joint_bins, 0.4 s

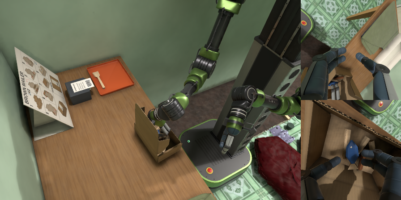R joints -31 21 77 -40 -94 -98, 562 -9 47, 0 1 -100, -57 82 1, 44, tips 0 -31 129, 12 30 131, -12 30 131. L joints -20 -26 141 -54 -76 -126, 386 257 176, 32 27 -91, 69 58 42, 23, tips 0 21 146, 12 -20 147, -12 -20 147. Torso joints 652. Base. Camera 915 513 1019, -34 -56 -76, -88 46 5

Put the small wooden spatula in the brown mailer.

133 86 202 135 103 162 89 128 128 128 128 128 128 128 128 128 128 128 128 128 128 128 47 128 128 128 128 128 128 128 128 128 128 128 128 128
